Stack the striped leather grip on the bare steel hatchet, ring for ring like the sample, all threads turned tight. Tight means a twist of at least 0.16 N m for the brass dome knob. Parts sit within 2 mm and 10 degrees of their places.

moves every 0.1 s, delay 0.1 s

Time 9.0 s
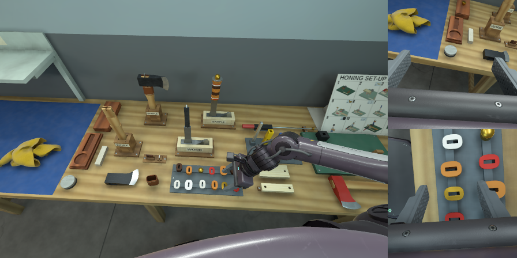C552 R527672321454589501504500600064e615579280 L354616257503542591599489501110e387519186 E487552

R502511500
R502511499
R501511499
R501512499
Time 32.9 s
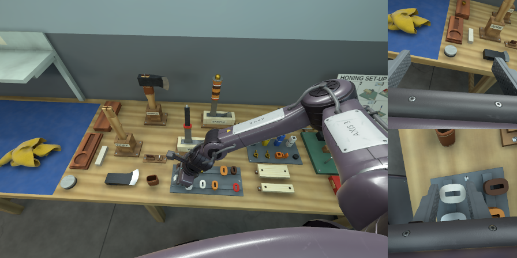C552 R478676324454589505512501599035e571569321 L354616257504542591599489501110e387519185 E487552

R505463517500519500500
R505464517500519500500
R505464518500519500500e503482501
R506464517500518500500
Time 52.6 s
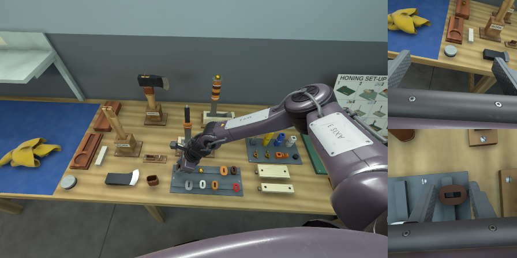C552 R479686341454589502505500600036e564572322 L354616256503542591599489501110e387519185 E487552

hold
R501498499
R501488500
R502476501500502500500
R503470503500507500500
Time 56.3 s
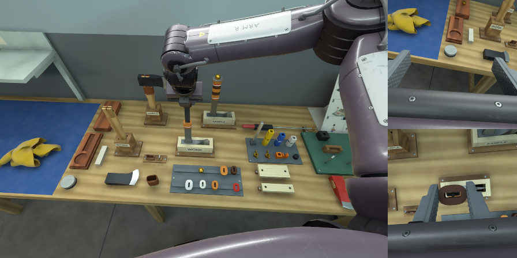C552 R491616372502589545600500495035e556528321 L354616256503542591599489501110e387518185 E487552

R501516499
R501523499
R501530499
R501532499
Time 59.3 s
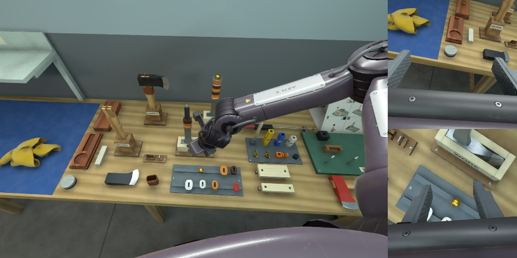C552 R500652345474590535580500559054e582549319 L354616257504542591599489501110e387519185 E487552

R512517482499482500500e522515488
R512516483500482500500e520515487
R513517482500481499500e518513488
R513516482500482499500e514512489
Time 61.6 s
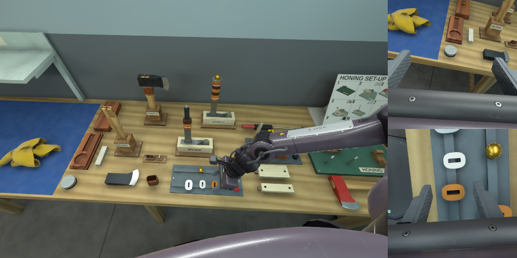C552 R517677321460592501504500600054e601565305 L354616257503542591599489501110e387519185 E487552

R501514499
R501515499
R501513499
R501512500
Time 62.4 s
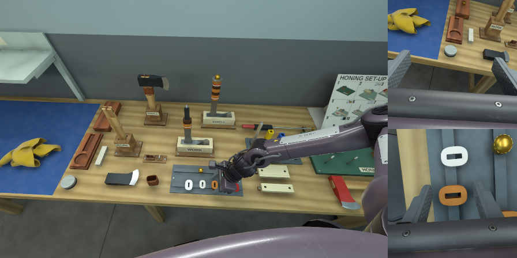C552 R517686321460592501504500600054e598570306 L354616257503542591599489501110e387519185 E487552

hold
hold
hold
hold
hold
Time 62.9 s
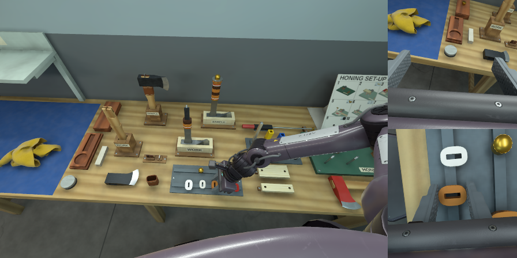C552 R517686321460592501504500600035e598570306 L354616257503542591599489501110e387519185 E487552

R501498499
R501488500500501500500
R500477501500503500500
R496470506500507500500
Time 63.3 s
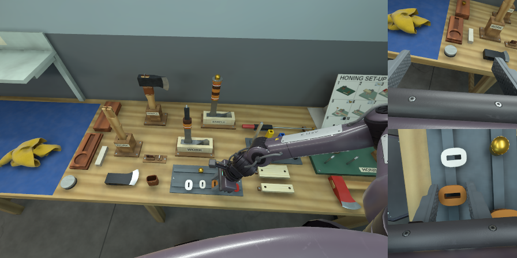C552 R517683321460592502505500600035e599569306 L354616257504542591599489501110e387519185 E487552

R493467511500512500500
R491466516500516500500
R489465518500518500500
R489464518500519500500e497486506
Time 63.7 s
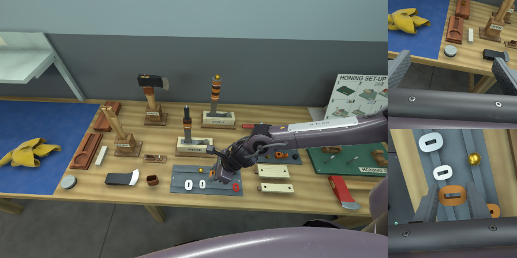C552 R514670326461592508522500598035e602564304 L354616257503542591599489501110e387519185 E487552

R489463518500519500500e496487507
R489463518500518500500e493489508
R490463518500518500500e490487510
R490463518500519500500e487489511
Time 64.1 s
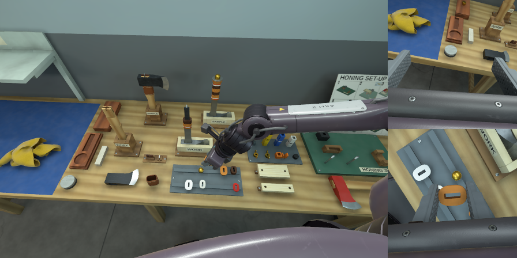C552 R508651335466592520551500586035e600558307 L354616257503542591599489501110e387519185 E487552

R490463518500519500500e484488512
R490464518500519500500
R490463518500519500500
R490463517500519500500
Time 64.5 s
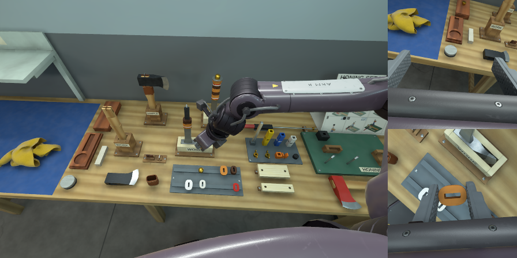C552 R503635343473592529574500567035e594553312 L354616257503542591599489501110e387519185 E487552

R490464517500519500500
R490464517500519500500e472477513
R490464517500519500500e468468511
R491468519500519500500e469464507
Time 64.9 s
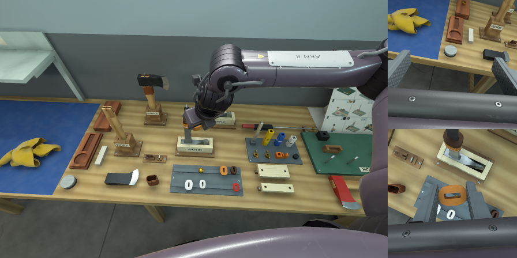C552 R499621350481592535589500546035e584544318 L354616257503542591599489501110e387519185 E487552

R491474522500519500500e466466505
R491482526501519500500e463470503
R490490528501519500500e463476502
R491496528500517500500e465488503
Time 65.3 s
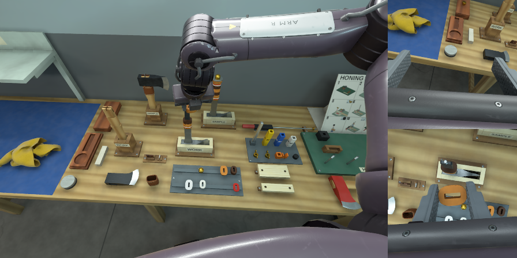C552 R494609362494592540599500515035e570529320 L354616257503542591599489501110e387519185 E487552

R493501525500514500500e469495503
R497507517500509500500e476498502
R499510509501505500500e486500501
R501507502
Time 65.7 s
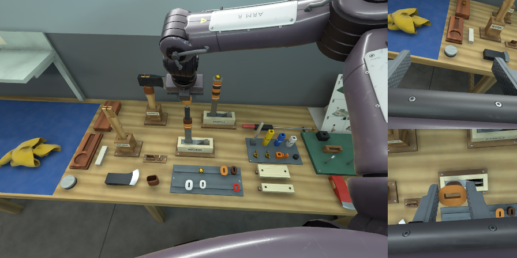C552 R491611372502592539600499496035e557526320 L354616256503542591599489501110e388519185 E487552

hold
hold
hold
R501504499
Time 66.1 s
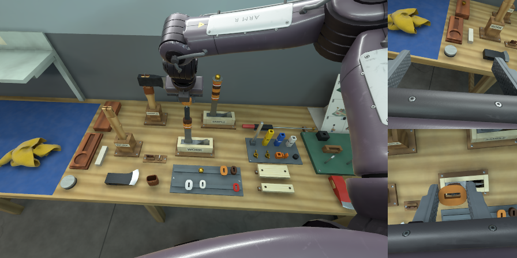C552 R491612372502592540600500495035e555526321 L354616256503542591599489501110e387519185 E487552

R501509498
R501512498500500501500
R501513499
R502516499
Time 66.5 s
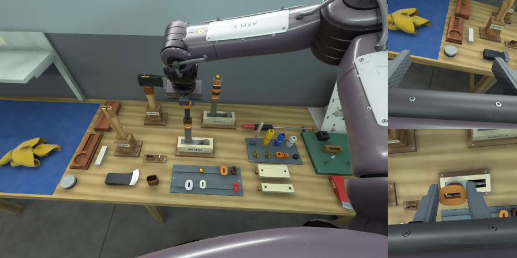C552 R490616372502592540600500495035e556528321 L354616256504542591599489501110e388519185 E487552

R502520499
R501526499
R501530499
R501526499500499500500
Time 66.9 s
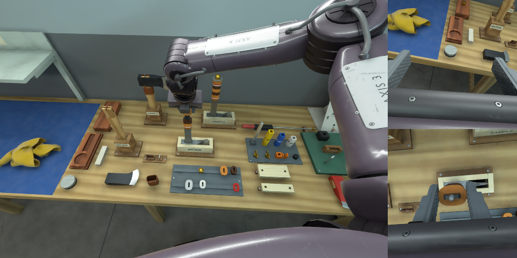C552 R491627372502592540600500495035e555533323 L354616256503542591599489501110e387519185 E487552

R501518499
R501508499
hold
hold
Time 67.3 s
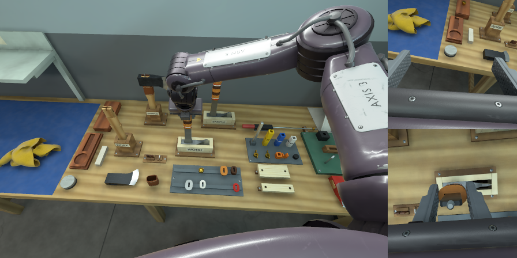C552 R490634372501592540600500496035e553538324 L354616256504542591599489501110e387519185 E487552

hold
hold
R501499499500500500512
hold
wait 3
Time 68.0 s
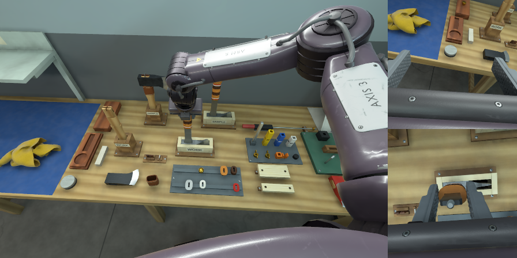C552 R490634372502592540600500496043e553538324 L354616256503542591599489501110e387519185 E487552

hold
R501499494500499500500
R501497485500497500500
R502498477500493500500e508493498
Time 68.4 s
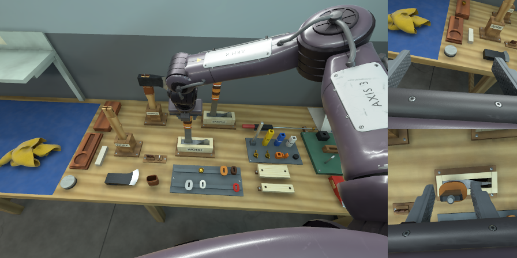C552 R490633370501592540600500497047e554537324 L354616256504542591599489501110e387519185 E487552

R505500471500489500500
R511506473500486500507
R517513482500484501500
R521518489500483501500
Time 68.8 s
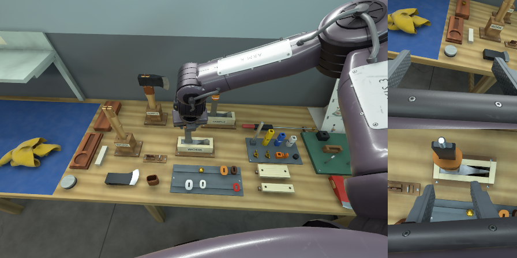C552 R493634360495592540599499512047e561535323 L354616256504542591599489501110e388518185 E487552

R523519491500482500500
R522518490500482500500
R521518489500482500500e535517491
R521518489500482500500e539525488
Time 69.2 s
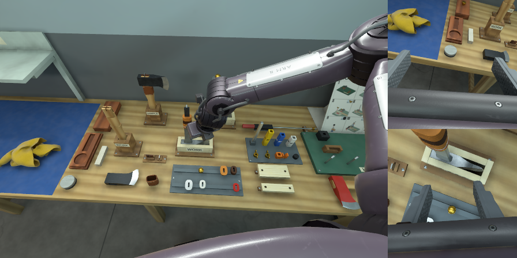C552 R502643355483592536591500542054e574538320 L354616256504542591599489501110e387519185 E487552

R522519490500482500500e535521486
R522519490500481501500e532520485
R522518490500481501500e530519484
R523518489500482500500e527517482
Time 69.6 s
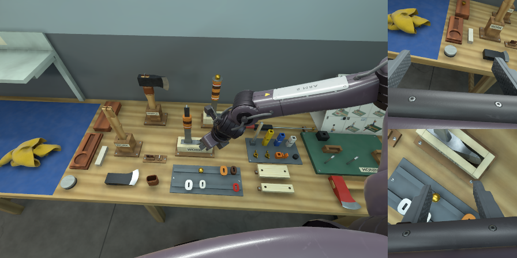C552 R511652351474592530576500566054e590548314 L354616257504542591599489501110e387519185 E487552

R523519489500482500500e523514483
R522518489500482500500e521514483
R522519490501482500500
R522519489500482501500
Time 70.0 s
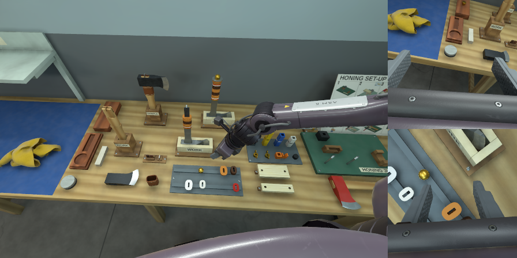C552 R521660346467592522555500584054e601554307 L354616257504542591599489501110e387519185 E487552

R523518489500482501500e512508487
R523518489500482500500e510508489
R523518489500482500500
R521517490500482500500
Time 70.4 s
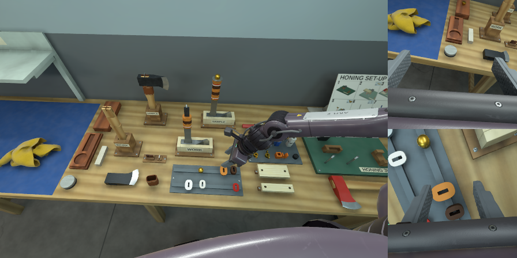C552 R531669342461591512530500596054e606558301 L353616257503542591599489501110e387519185 E487552

R520516490500484500500e504507494
R517513492500487500500
R512510494500491500500
R507505497501495500500
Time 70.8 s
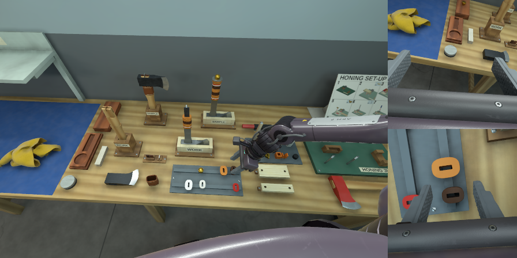C552 R538675338460591503509501600054e608561299 L354616257504542591599489501110e387519185 E487552

R503501498
hold
hold
hold
R500507500
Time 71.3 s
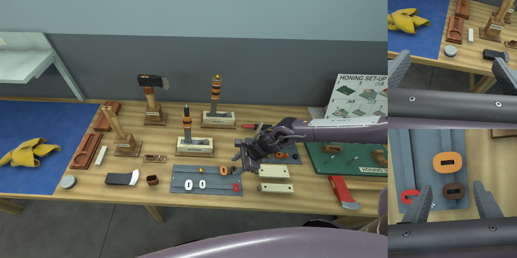C552 R540677338459591502505500600054e608561299 L354616257503542591599489501110e387519185 E487552

R499514500
R500516499
R500514500
R500512499
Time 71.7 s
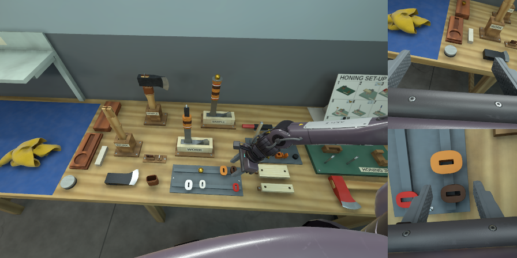C552 R539681338459591502505500600054e606563301 L354616257503542591599489501110e387519185 E487552

R501510499500500500500
R501506499
hold
hold
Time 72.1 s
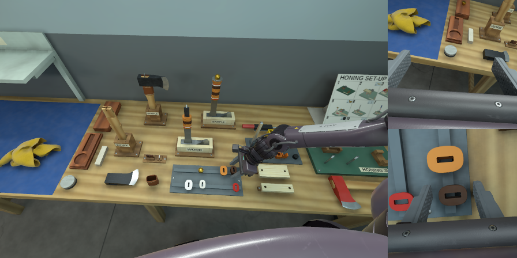C552 R539686338460591502505500600054e604565302 L354616257503542591599489501110e387519185 E487552

R501499499500500500476
hold
hold
hold
hold
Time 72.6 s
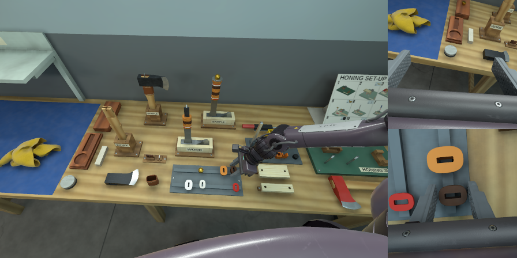C552 R539686338460591502505500600035e604565302 L354616257503542591599489501110e387519185 E487552

hold
R501498500
R500488500
R498477500500502500500
R492470503500507500500
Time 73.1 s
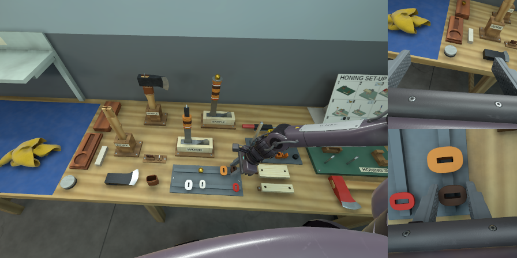C552 R539684338460591502505500600035e605564301 L354616257503542591599489501110e387519185 E487552

R487467506500512500500
R483465508500516500500
R480464509500518500500
R479464509500519500500
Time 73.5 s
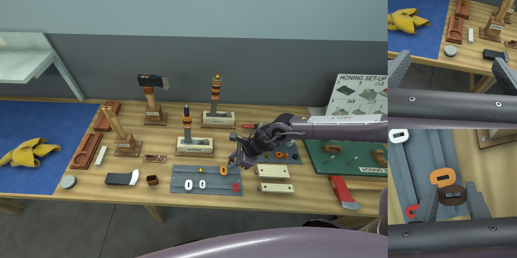C552 R535672340460592507518500598035e608560298 L354616257503542591599489501110e387519185 E487552

R480463509500519501500
R480463510500519501500e496488507
R480463509500519500500e492489511
R480463509500518500500e487490513
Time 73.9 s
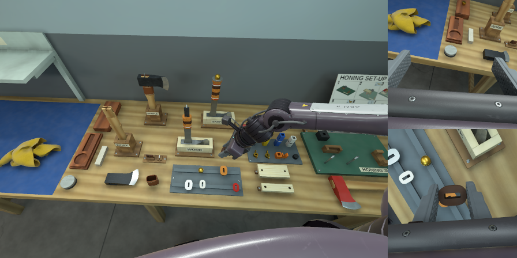C552 R524653345464591520549500587035e608556299 L354616257503542591599489501110e387519185 E487552

R480463509500519500500e486490516
R480463509500519500500e482489519
R481464509500519500500
R481464509500519500500
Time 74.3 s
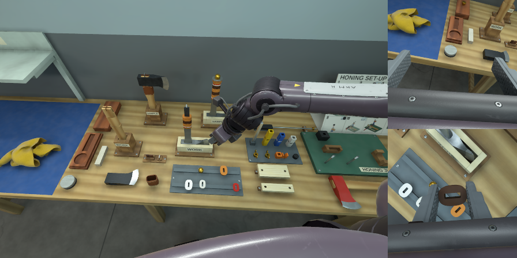C552 R516639349471591528570500572035e602551305 L354616257503542591599489501110e387519185 E487552

R481463508500519500500
R481463509500519500500
R481464509499519500500e466477518
R481468512499520500500e462472516
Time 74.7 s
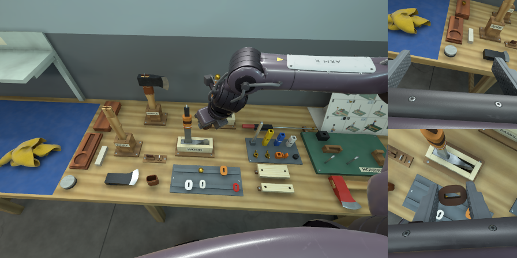C552 R507623353480591536587500549035e591544314 L354616257503542591599489501110e387519185 E487552

R481474515500520500500e459468512
R481483521500519500500e456470509
R482490526500518500500e455474506
R483497527501516500500e455480504
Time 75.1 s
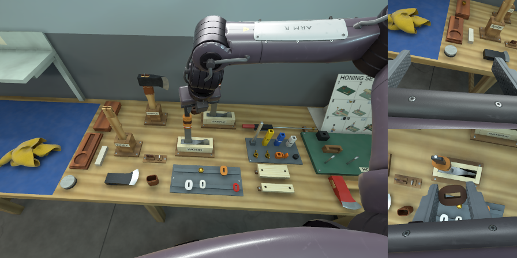C552 R498610359491592539598500521035e573531319 L354616257503542591599489501110e387519185 E487552

R486501525501514500500e461490503
R492506517501509500500e474500503
R497510508500505501500
R500507502500502501500
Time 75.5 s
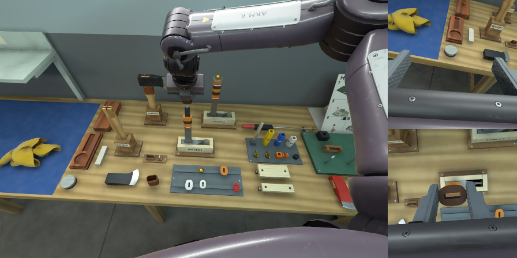C552 R491609371501591540600500498035e557526321 L354616256503542591599489501110e388519185 E487552

hold
hold
R501500499
hold
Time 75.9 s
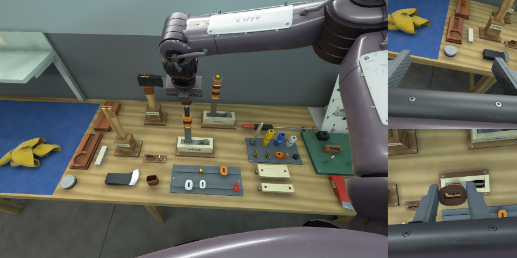C552 R490612372502591540600500495035e556527321 L354616256503542591599490501110e387518185 E487552

R502504499
R503507498501500500500
R503509498
R502511499
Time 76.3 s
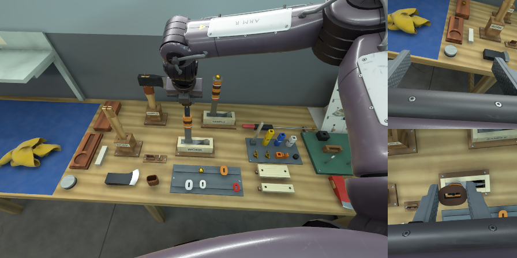C552 R491614372502591541600500495035e556528321 L354616256504542591599489501110e388519185 E487552

R501513499
R500514499
R501518499
R502523499
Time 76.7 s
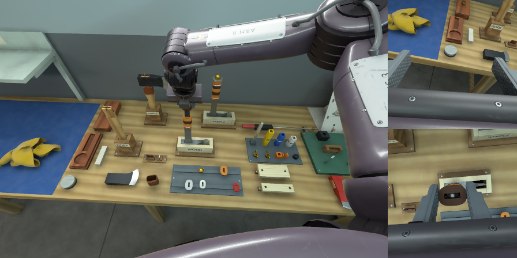C552 R490620372502591541600500495035e556531322 L354616256503542591599489501110e387519185 E487552

R501521499
R501515499
R501507499
hold
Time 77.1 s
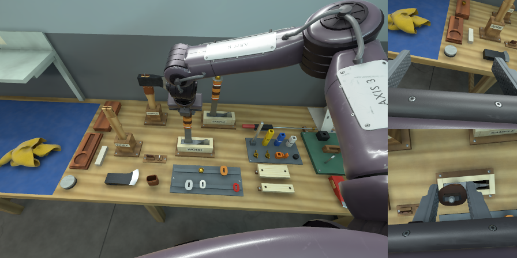C552 R490628372502591541600500495035e554536324 L354616256503542591599489501110e387519185 E487552

hold
hold
hold
R502499499500500500512
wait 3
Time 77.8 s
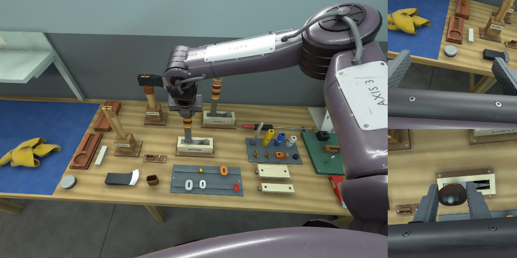C552 R491629372502591541600500495035e555536324 L354616256503542591599489501110e388519185 E487552

hold
hold
R501499494500499500500
R500498485500496500500
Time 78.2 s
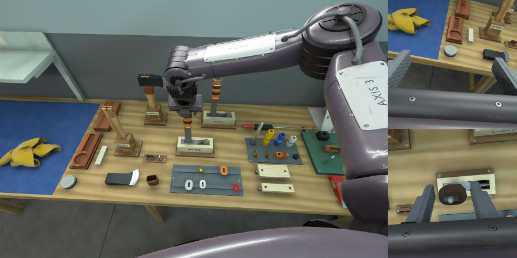C552 R491629371502591541600500495047e555536324 L354616256503542591599489501110e388519185 E487552

R500498477500493500500
R501501470500489500500e510494498
R503507470500486500507
R505514476500484500500
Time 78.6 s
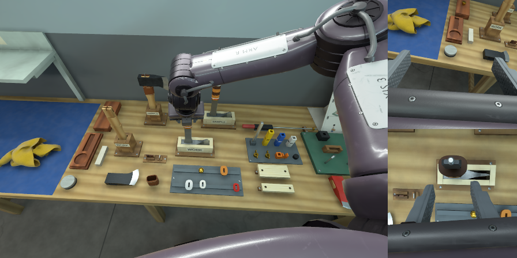C552 R490629362498591541600500506047e558535323 L354616256504542591599489501110e388519185 E487552

R507520482500482500500
R507522484499482500500
R507522483499482500500
R507521483500482500500
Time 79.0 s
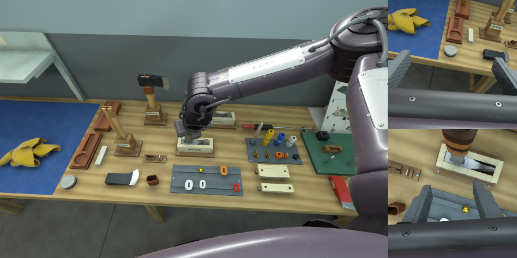C552 R493638353486591538594499535054e566537322 L354616257504542591599489501110e387519185 E487552

R507520483500482501500
R507520483500482501500e520513496
R508521483500482500500e519517496
R507520483500482500500e520522495
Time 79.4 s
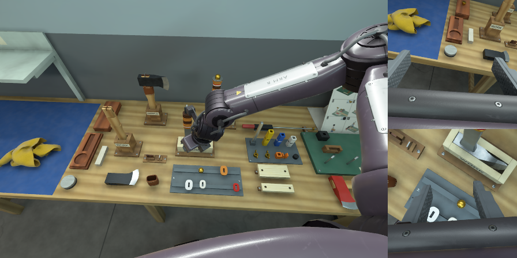C552 R495648346476591533580500560054e574542321 L354616257504542591599489501110e387519185 E487552

R507520483500482500500e520523494
R508521483500482500500e519522493
R508521483500482500500e516519493
R508521483500482500500e512515494
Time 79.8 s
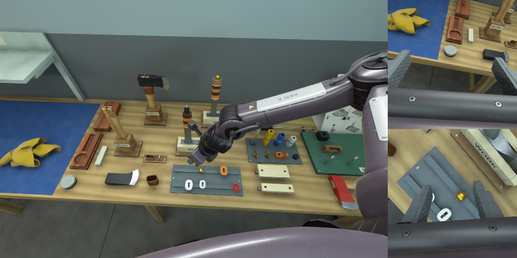C552 R498658338468592525561500579054e583551318 L354616257504542591599489501110e387519185 E487552

R508520483500482500500e512516493
R508521482500481500500e508515494
R508521483500481500500e507513495
R508521482500482500500e508515494
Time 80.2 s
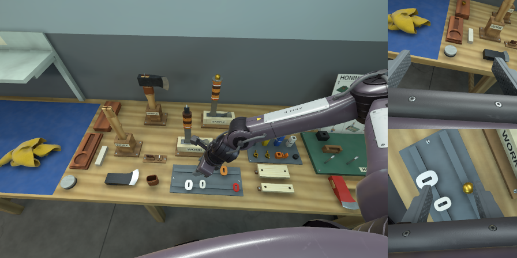C552 R501667331463592515536499593054e588558316 L354616257504542591599489501110e387519185 E487552

R508519483500483501500
R507518484500484500500
R506515488500487500500e500510498
R504510491500491500500e503511496
